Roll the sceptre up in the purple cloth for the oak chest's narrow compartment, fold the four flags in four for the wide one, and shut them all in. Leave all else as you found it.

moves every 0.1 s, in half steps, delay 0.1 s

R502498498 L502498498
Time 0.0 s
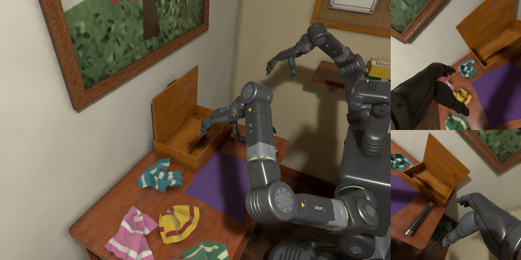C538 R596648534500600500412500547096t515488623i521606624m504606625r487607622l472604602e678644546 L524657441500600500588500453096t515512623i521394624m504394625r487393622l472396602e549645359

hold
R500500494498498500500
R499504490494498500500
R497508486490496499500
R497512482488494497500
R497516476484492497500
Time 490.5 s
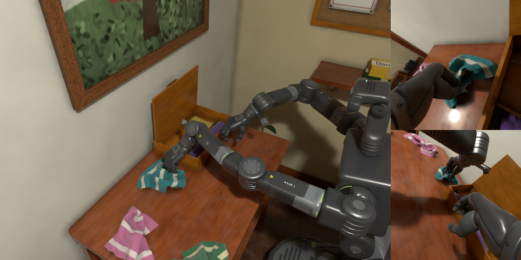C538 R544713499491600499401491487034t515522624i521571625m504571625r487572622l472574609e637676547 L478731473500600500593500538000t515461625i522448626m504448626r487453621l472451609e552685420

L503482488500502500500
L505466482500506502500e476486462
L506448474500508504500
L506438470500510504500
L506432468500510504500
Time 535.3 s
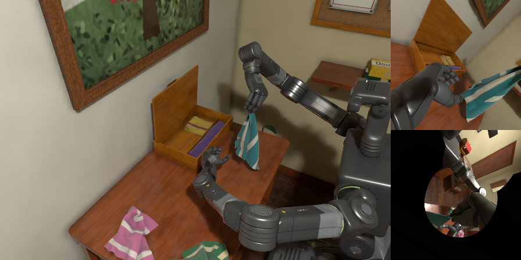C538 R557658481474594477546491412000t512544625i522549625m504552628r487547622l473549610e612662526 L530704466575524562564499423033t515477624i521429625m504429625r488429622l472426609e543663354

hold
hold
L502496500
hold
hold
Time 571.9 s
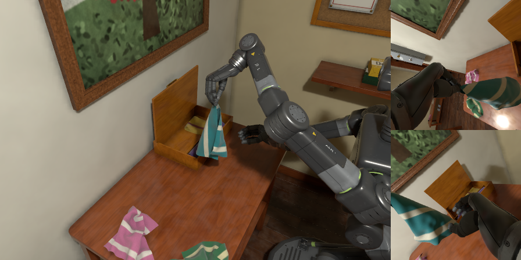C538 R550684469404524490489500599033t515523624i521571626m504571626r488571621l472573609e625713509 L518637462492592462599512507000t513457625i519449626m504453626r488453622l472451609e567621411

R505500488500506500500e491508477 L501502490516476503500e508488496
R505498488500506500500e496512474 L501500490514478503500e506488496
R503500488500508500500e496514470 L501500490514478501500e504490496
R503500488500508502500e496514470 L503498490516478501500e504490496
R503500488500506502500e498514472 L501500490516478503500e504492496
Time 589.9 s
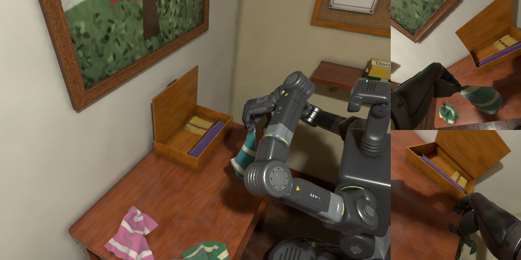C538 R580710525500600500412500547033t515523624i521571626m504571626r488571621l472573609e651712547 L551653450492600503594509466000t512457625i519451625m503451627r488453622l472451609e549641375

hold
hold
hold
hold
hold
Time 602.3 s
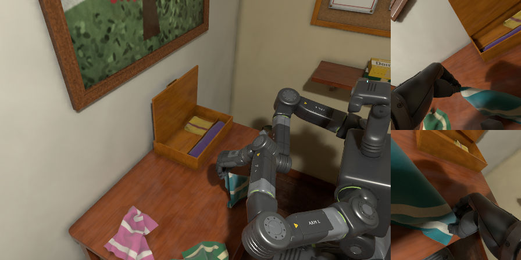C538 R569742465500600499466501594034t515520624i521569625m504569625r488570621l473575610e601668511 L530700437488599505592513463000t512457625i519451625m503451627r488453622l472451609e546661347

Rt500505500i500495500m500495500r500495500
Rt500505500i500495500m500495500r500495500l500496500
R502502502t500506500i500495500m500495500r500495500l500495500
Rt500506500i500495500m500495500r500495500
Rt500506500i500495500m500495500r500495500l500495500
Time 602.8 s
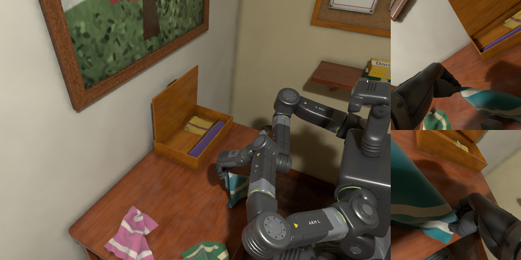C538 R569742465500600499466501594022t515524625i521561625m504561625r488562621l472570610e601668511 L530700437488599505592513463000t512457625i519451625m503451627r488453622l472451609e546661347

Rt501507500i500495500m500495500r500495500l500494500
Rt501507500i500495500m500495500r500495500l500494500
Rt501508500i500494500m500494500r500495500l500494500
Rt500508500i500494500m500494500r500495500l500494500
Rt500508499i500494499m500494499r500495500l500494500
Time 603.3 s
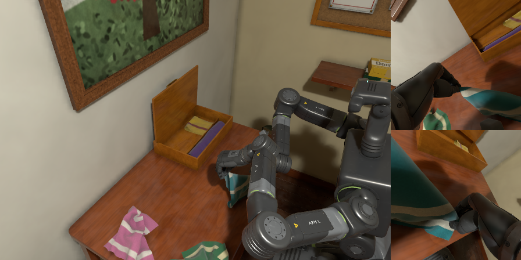C538 R569742465500600499466501594008t515531625i521554626m504554626r488555622l472561610e601668511 L530700437488599505592513463000t512457625i519451625m503451627r488453622l472451609e546661347

Rt500509499i500494498m500494499r500495500l500494500
Rt500509499i500496499r500495500l500494499
Rt501509498m500498499l500493499
Rt502518494i499492497m500495497
Rt502526490i498487495m501492496
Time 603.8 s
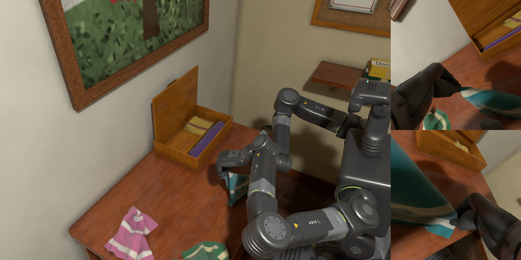C538 R569741465500600499466501594000t515535626i521549625m504550626r487547622l472552609e601668511 L530700437488599505592513463000t512457625i519451625m503451627r488453622l472451609e546661347

Rt503527489i498486494
hold
hold
hold
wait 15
R504492504500494500500 L502496496500502500500
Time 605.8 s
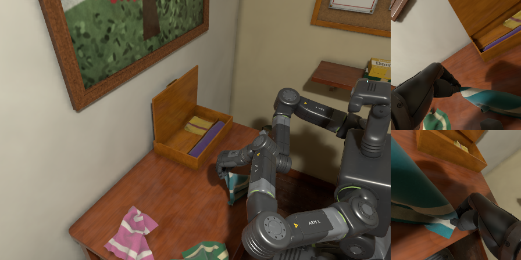C538 R569742465500600500466500594000t514537625i520549625m505549626r488547622l472549609e601668511 L530700437488599505592513463000t512457625i519451625m503451627r488453622l472451609e546661347

R504480508500488500500 L500492492
R501462510500480500500 L501488486498504500500
R499450512500474500500 L501486482498504498500
R499444514500472500500 L501484480498504498500
R497444514500472500500 L499484478498504498500
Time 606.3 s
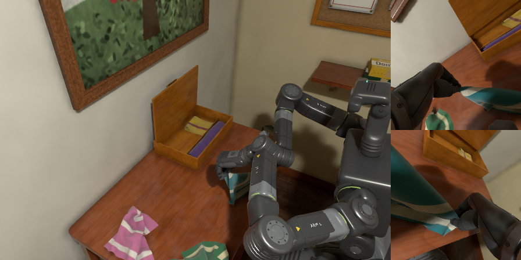C538 R569735467500600500454501589000t514537625i520549625m505549626r488547622l472549609e604664515 L529698435489599505591512461000t512457625i519451625m503451627r488453622l472451609e547661344

R497446514500472500500e532460526 L499484478
R499446512500472500500e533464524 L501484478500504498500
R499444510500476502500 L503484480498504498500
R499442510500478504500 L503486482498504498500
R497440510500480506500 L505486482
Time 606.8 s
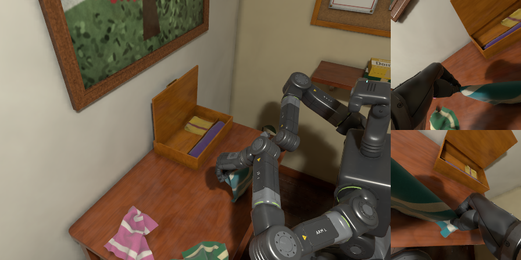C538 R568721470500600500433500574000t514537625i520549625m505549626r488547622l472549609e613654523 L529695429491599504590510458000t512457625i519451625m503451627r488453622l472451609e550662338

R498440508500482506500 L505484480500502498500
R500442506500482506500 L505484480498502498500
R500442506500482504500 L505486480498504498500
R500440506498482504500e533480518 L507484482
R498440506498482506500e533480516 L507484482
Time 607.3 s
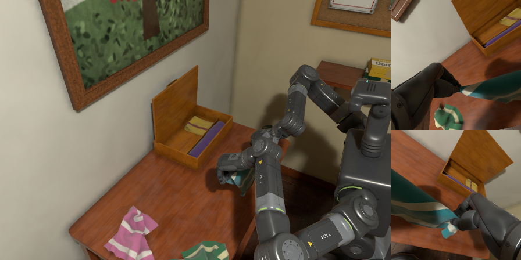C538 R567706472496600500421497562000t514537625i520549625m505549626r488547622l472549609e621649528 L530691424493600504589508456000t512457625i519451625m503451627r488453622l472451609e553663333

R498440508500482506500e531484516 L507484480498502498500
R500444508500484506500e529486514 L507484480498504498500
R500452506500486504500 L505486484
R500464504498490504500 L505490490500502500500
R502480502
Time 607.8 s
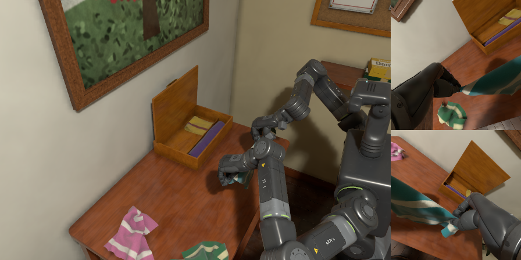C538 R565691473492600498413494549000t513537625i520549625m505549626r488547622l472549609e629644532 L531688419494600503588507454000t512457625i519451625m503451627r488453622l472451609e555663329

R502492502500498500500
hold
hold
hold
hold
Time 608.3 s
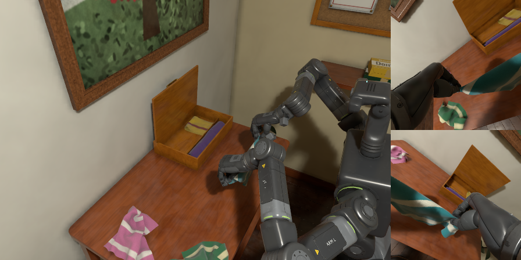C538 R565689473491600497412494547000t513537625i520549625m505549626r488547622l472549609e630644533 L531688418494600504588507453000t512457625i519451625m503451627r488453622l472451609e556663329

R504500502
L504498502
hold
R504498500 L504498500
hold
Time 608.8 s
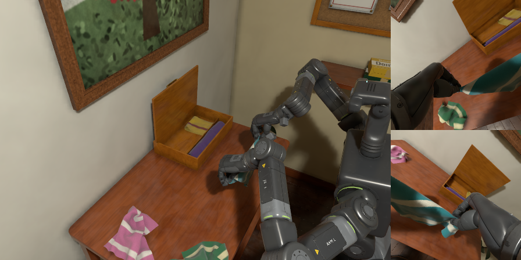C538 R565689473491600497412494547000t513537625i520549625m505549626r488547622l472549609e630644533 L531688418494600503588507453000t512457625i519451625m503451627r488453622l472451609e555663329

hold
hold
hold
hold
hold
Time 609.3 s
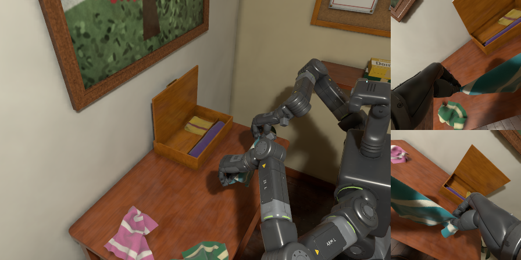C538 R565689473491600497412494547000t513537625i520549625m505549626r488547622l472549609e630644533 L531688418494600503588507453000t512457625i519451625m503451627r488453622l472451609e556663329

hold
hold
R500506502 L502506502
R496516504500498500500 L500516502
R490528505500496500500 L496530502
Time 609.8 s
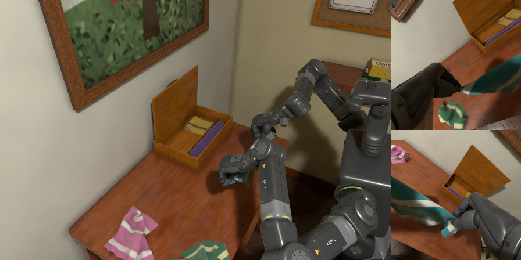C538 R565689473491600497412494547000t513537625i520549625m505549626r488547622l472549609e630644533 L531688418494600504588507453000t512457625i519451625m503451627r488453622l472451609e555664329

R486534505500494502500 L494538502
R486538505500494502500 L494542502
R486538507500494500500 L492540502
R482534507500494500500 L488536499e502510494
R475530509500494502500 L486534501
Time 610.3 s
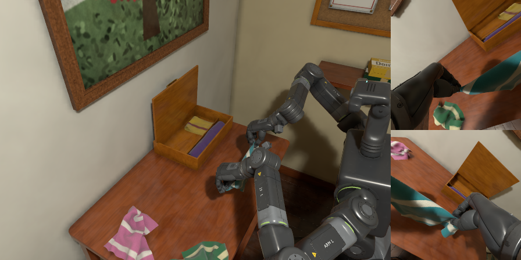C538 R561699475491600497410494543000t513537625i520549625m505549626r488547622l472549609e628651535 L529698418494600503588507453000t512457625i519451625m503451627r488453622l472451609e555668327

R469524508500494504500 L484524501500500502500
R463518508502494506500 L482518501500500502500
R461510508502494506500 L478510501502500504500
R461510510502494506500e490508495 L478510499
R461510508502494506500 L480510499502500504500
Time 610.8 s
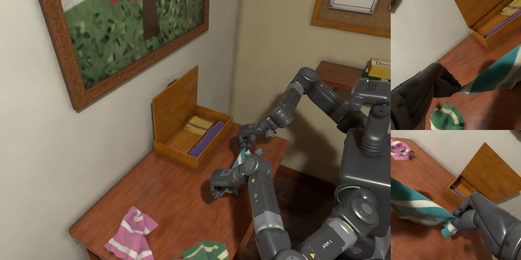C538 R552705476489599497408491537000t513537625i520549625m505549626r488547622l472549609e625656535 L524705418493600504588508453000t512457625i519451625m503451627r488453622l472451609e555670327

R462512506504494508500 L480512499
R466518504502496508500 L478516499504502502500
R468522502502498506500 L478522497506504502500
R470526500502498506500 L480526495508504502500
R472530498502498508500 L482530493508504502500
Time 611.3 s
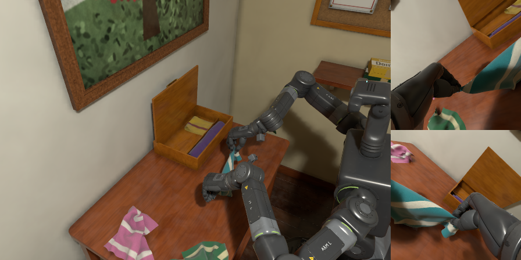C538 R541710478484599499407485533000t513537625i520548625m505549626r488547622l472549609e621659533 L517710418491599507587511452000t512457625i519451625m503451627r488453622l472451609e556674325

R472532498502498508500 L482530493508504502500
R474530498502498506500 L482530495506504502500
R474528498502498506500 L480530493506504502500
R472530498502496508500e485522491 L482530493508504502500
R472530498502496508500e485518489 L482528493508504504500
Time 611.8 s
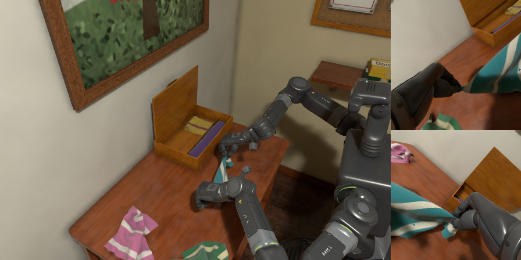C538 R533718477479598500407480531000t513537625i520548625m505549626r488547622l472549609e616666531 L512718416490599513585515450000t512457625i519451625m503451627r488453622l472451609e559678321

R474530498502498506500 L482528493508504502500
R472530498502498506500 L482530495508504502500
R472530498502498506500 L480530493506504502500
R472530498502498508500 L480530493506504502500
R474528498502498508500 L482528495508504502500
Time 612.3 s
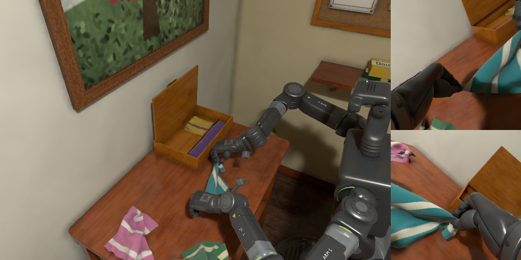C538 R525727476473596501408474528000t513537625i520548625m505549626r488547622l472549609e612672528 L506727415489597520583520448000t511457625i519451625m503451627r488453622l472451609e561681319

R480524499502498506500 L488522495506504502500
R486516499502498504500 L492514496504502502500
R494506500 L496506498
R500500500 L500502500
hold
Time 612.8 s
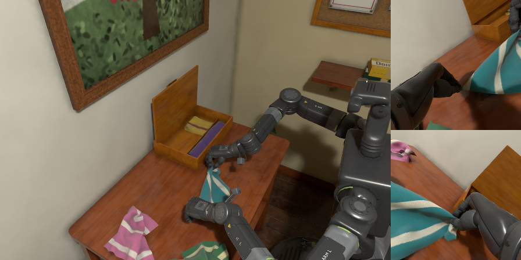C538 R519733476469595502408470526000t513537625i520548625m505549626r488547622l472549609e610677526 L502733413488596524581524447000t511457625i519451625m503451627r488453622l472451609e562683318

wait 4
R502496502
hold
hold
hold
R502500500t504522491i500490496m500496497r500502500l500502501
R502502500500502498500t503508496i501503500m499507499r500508500l498510502
R504506500t502491499i501517502m499515500r499518501l499521501
R504506500500502496500t502485499i501519500m500518500r499520501l501522500
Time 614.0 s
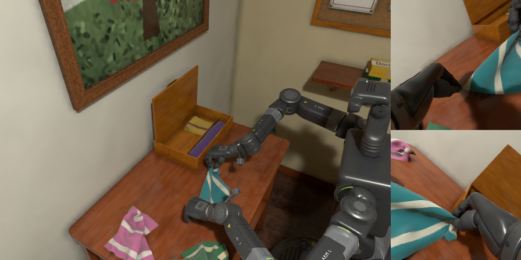C538 R519733476470595502408471527000t513537624i520550625m504552625r488551622l471554610e609677526 L502733414488596524582524447000t511457625i519451625m503451627r488453622l472451609e562683318

R502508500500502496500t501482501i500522499r500514500
R502508498500502496500t500489501i500513499m500511500r501509499l501508499
R504510498500502496500t500496500i500506500r501506499l501503499e493498490
R502510500500502496500m500504500
R502508500502502496500t500501500
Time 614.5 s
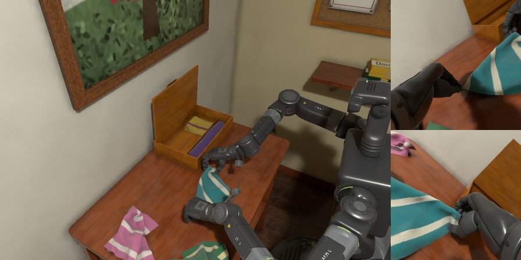C538 R519736476474596503408474529036t515521625i521572625m504572625r488571621l472574609e608678524 L502733413488596524582524447000t511457625i519451625m503451627r488453622l472451609e562683318

R504508500502502496500
R502506500500502498500
R502504500500502498500
hold
hold
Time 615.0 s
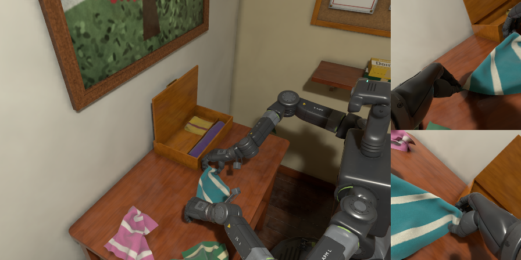C538 R519739476477597504408476530035t515522625i521572625m504572625r488573621l473574609e607678523 L502733414488596524582524447000t511457625i519451625m503451627r488453622l472451609e562683318

hold
R502496502 L502496500500502500500
R504488502498502498500 L502498500502504496500
R504476502498506496500 L502498500504508494500
R504460500500508494500 L502498500509514491500
R506450498501510490500 L500498498511518489500
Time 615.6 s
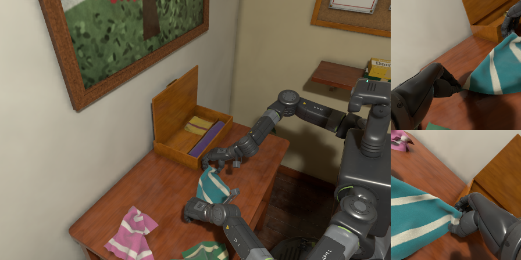C538 R520737476478597504408478532035t515522625i521572625m504572625r488573621l473574609e607677523 L502733414491596526580523445000t511457625i519451625m503451627r488453622l472451609e562683318

R508448496499510488500e493462484 L498496498513520487500
R510454493499512488500 L498496498511518489500
R511464483499514490500 L500498500509516489500
R514474471496518492500 L500498502509516491500e494496506
R519486459495522492500 L500498502506514492500
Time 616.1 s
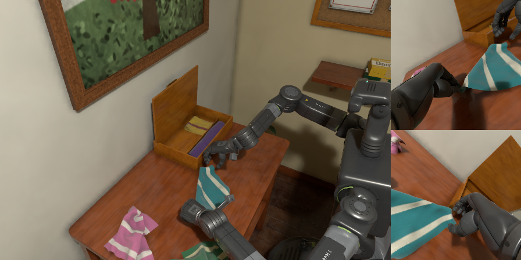C538 R522725474488599505410487542035t515522625i521572625m504572625r488573621l473574609e605669518 L502733413506593535573520435000t511457625i519452625m503451627r488453622l472451609e562683317

R521494451495524492500 L500496500504512492500
R521498447495524492500 L502496500505512490500
R521500447495522490500 L502496500504512492500
R519502449495522492500 L502498502504512492500
R519506451496522494500e477524450 L502498502504510492500
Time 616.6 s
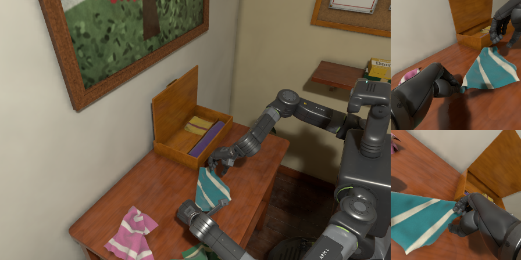C538 R526724461497600502420496560035t515522625i521572625m504572625r488573621l473574609e599668507 L502733413518591539566518427000t511457625i519452625m503450627r488453622l472451609e560683319

R519516451498520496500 L502496502502506496500
R519524455498516498500
R519530457500514500500
R517530459500514500500
R512524467500510500500
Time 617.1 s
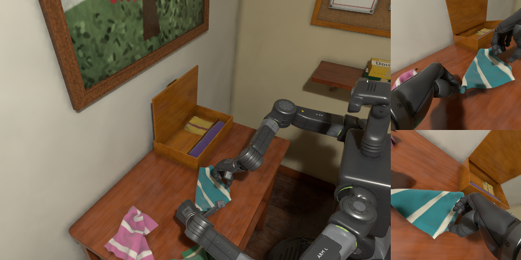C538 R531729449500600500431500573035t515522625i521572625m504572625r488573621l473574609e594674496 L502733414523589539563517424000t510457625i519452625m503450627r488453622l472451609e559684321

R509518479500508500500e492524473
R507508490
hold
R504496500
hold
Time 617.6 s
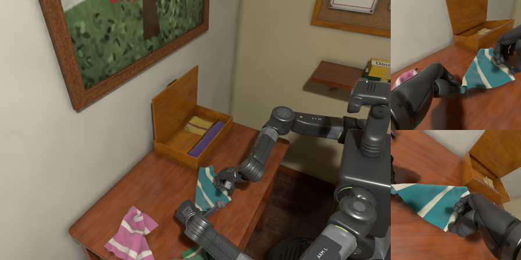C538 R533733443500600500436500577035t515522625i521572625m504572625r488573621l473574609e592678490 L502733414522589539563517425000t510457625i519452625m503450627r488453622l472451609e559684321

R502500500t500502500i500498500m500498500r500498500l500498500
R500504498500502500500t500506499i500497500m500499500
R500510496t500502500i500498500m500498500
R500518496500504500500
R500524496500506500500
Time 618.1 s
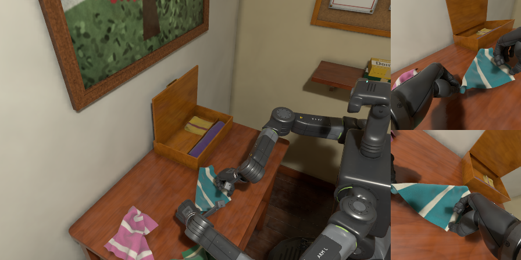C538 R532735442501600500437501577030t515526624i521570625m504571625r488571621l473573609e592679489 L502733414522589539563517425000t510457625i519452625m503450627r488453622l472451609e559684321

R502526496t500499500e497530488
R502526498e498538494
R502522500e500530496
R502516500
hold
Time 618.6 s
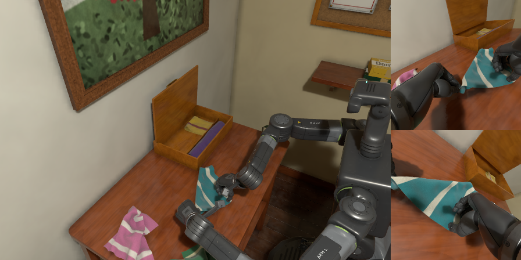C538 R532742442501600500439501579030t515524624i521569625m504570625r488571621l473573609e592686488 L502733414522589539563517425000t510457625i519452625m503450627r488453622l472451609e559684321

L502500500
Ri500501500
Rm500501500
hold
Rt500505500i500496500m500496500r500496500l500495500
hold
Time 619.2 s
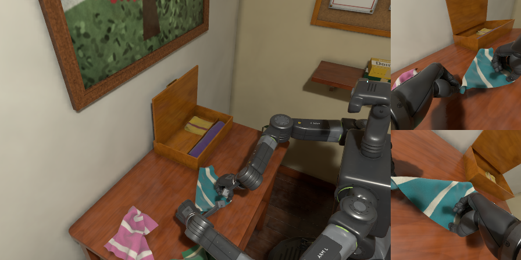C538 R532742442500600500439500579030t515524624i521569625m504570625r488571621l473573609e592686487 L502733413523589539563517425000t510457625i519452625m503450627r488453622l472451609e559684321

Rr500496500l500495500
Rt500505500i500496500m500496500r500496500l500495500
Ri500496500m500496500r500496500l500495500
Rt501505500m500496500r500496500l500495500
Rt501505500i500496500m500496500r500496500l500495500
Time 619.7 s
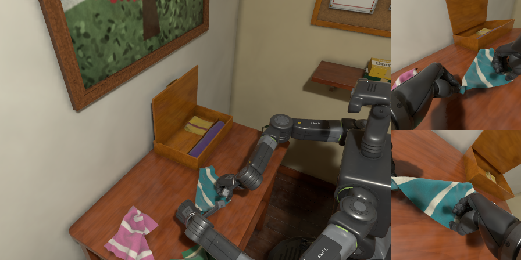C538 R532742442500600500439500579020t514529625i521564625m504564625r488564621l473565609e592686487 L502733413522589539563517425000t510457625i519452625m503450627r488453622l472451609e559684321

R504508502t501505500i500496500m500496500r500496500l500495500
Rt500506499i500496500m500496500r500496500l500495500
Rt500506499i500495500m500496500r500495500l500495500
Rt500506500m500496500r500496500l500495500
Ri500499500m500496500r500495500l500495500
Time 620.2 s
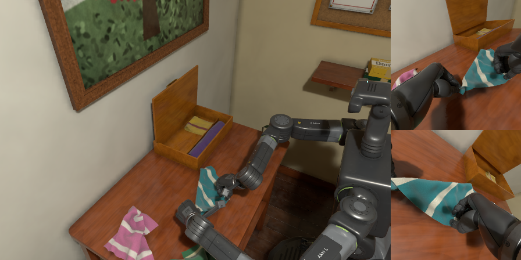C538 R532742442500600500439500579010t515534624i521560625m504558625r488558621l472557609e592686488 L502733413522589539563517425000t510457625i519452625m503450627r488453622l472451609e559684321

Rt500504500i500502500m500496500r500495500l500495500
Rt500505500m500495500r500495500l500495500
Rt500506500m500495500r500495500
Rt500503500m500495500r500495500
Rt500501499m500494500r500496500
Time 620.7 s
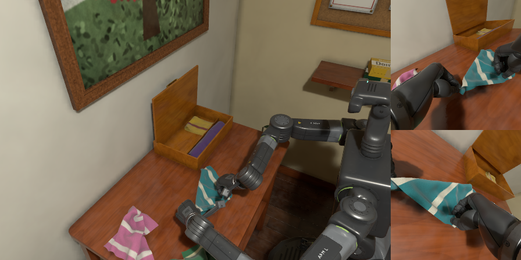C538 R532742442500600500439500579002t515539625i521560625m504553626r488551622l472550609e592686487 L502733413522589539563517425000t510457625i519452625m503450627r488453622l472451609e559684321

Rt500504499m500499500r500501500l500502500
Rt501513496i500495499m500498499l500503500
Rt502521492i500491497m501497497
Rt503525490i500489496m501495497
R504508502
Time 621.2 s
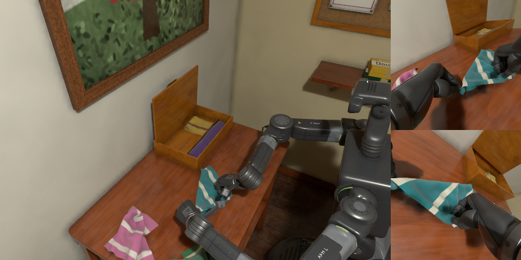C538 R532742442500600500439501579000t515541625i521559625m504551626r488550622l472552609e592686487 L502733413522589539563517425000t510457625i519452625m503450627r488453622l472451609e559684321

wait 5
R502508504
hold
hold
hold
hold
R502508504
hold
hold
hold
hold
R504500504500498502500 L502494500
R508490506500496504500 L502490498
R510476507498492506500m500493497 L502484498498498500500
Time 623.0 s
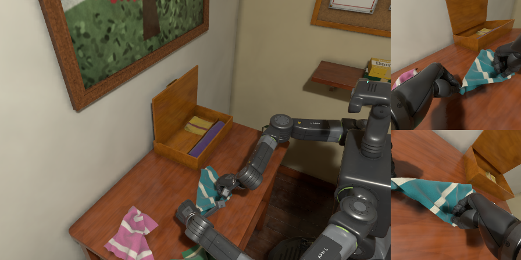C538 R532742442500600500438500579000t515542625i521559625m505552625r488550622l472552609e592686488 L502733413523589539563517425000t510457625i519452625m503450627r488453622l472451609e559684321

R514462505496490508500 L504480496
R514458505496490508500 L506478494496498500500
R514458505498490506500 L504478494
R514458505498490506500 L502480496498498498500
R514460505498492506500 L502480496498498498500
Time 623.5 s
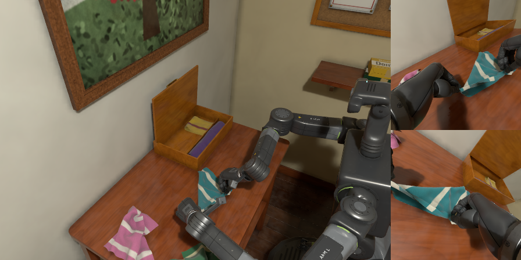C538 R534733443495600497432499574000t516544624i521558625m504553626r488550622l472552609e593682495 L502728412522590537565515425000t511457625i519452625m503450627r488453622l472451609e560682320

R510468505498494506500 L502482498498498500500
R508476504498494504500 L502488498498498500500
R506488502 L502494498
R504494500
L502496500
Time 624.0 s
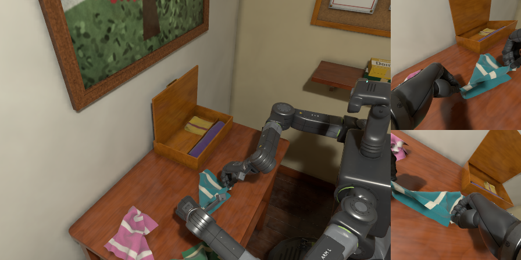C538 R536726444491599495428497569000t516545624i521558625m504553626r488550622l472552609e595679500 L502725411523590537566513426000t511457625i519452625m503450627r488453622l472451609e560682319

hold
hold
hold
R508486506500496502500e504486508 L510484505498498502500
R513472513500492502500 L518470507
R521454519500488502500e514466531 L529452512496496504500
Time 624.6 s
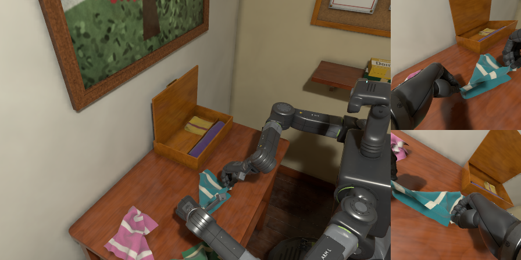C538 R536726444491599495427497569000t516545624i521558625m504553626r488550622l472552609e595678500 L502724411522591536567513427000t511457625i519452625m503450627r488453622l472451609e561681319

R525446524498486502500e522448537 L535442514494496504500
R527440524498484502500e526446540 L537436514492496504500
R526438526498484502500 L537434514494494504500
R528442526500484502500 L537436516494494504500
R528442528500484502500 L537436518494494502500
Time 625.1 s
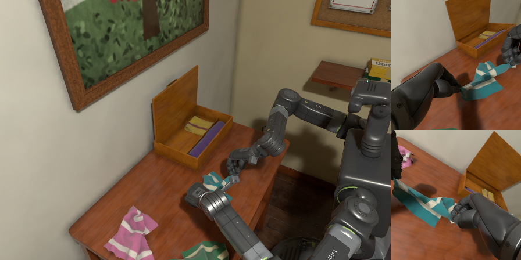C538 R542712449489599492419496559000t517545624i521559625m504553626r488550622l472552609e601667511 L511710415518593532569512429000t511457625i519452625m503450627r488453622l472451609e563677317

R530444530500484502500 L541438523494496502500
R532446534498486502500 L544442527494496502500
R534450538498488500500e522492525 L546446531494496502500e489472517
R535454542500490500500e540478541 L546450535496496502500
R537456544500490502500 L546454537496496502500
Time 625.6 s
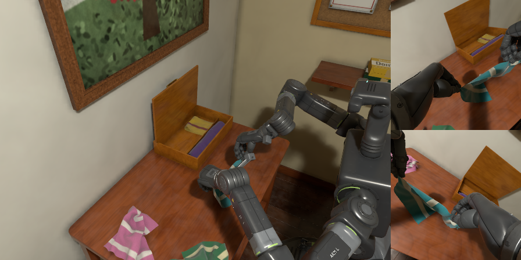C538 R549698457489599490412495548000t517545624i521559625m504553626r488550622l472552609e609663522 L521695421514595528572510432000t511457625i519452625m503450627r488453622l472451609e561672320

R539454542500490502500 L548452537496498502500
R539460542498492500500 L548456537496498500500
R535456544500492500500 L546452537496496500500
R535458544500492500500 L546454539496496502500
R537460544500490502500 L548456539496496502500
